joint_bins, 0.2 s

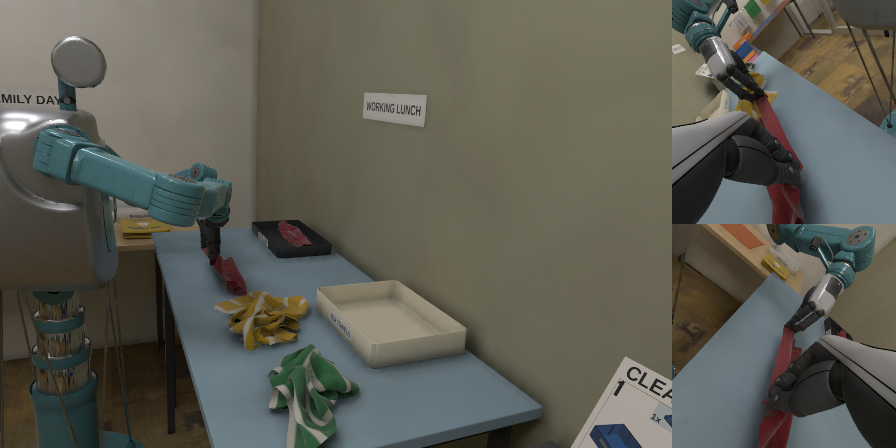R joints 80 49 -91 118 82 -47 -11, 395 -92 103, 0 0 -100, 21 98 0, 0, tips 14 40 125, 21 49 125, 3 48 126. L joints 41 34 -41 110 73 -82 -37, 404 104 80, 0 1 -100, -4 100 0, 0, tips 16 -41 126, 22 -51 126, 6 -49 126. Torso joints 344. Base. Camera 165 -1489 551, 38 89 -24, 92 -38 5

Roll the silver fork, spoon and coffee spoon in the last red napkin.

133 125 128 117 140 127 117 0 128 128 128 128 128 128 128 128 128 134 124 128 119 130 126 125 0 128 128 128 128 128 128 128 128 128 128 128 128 128
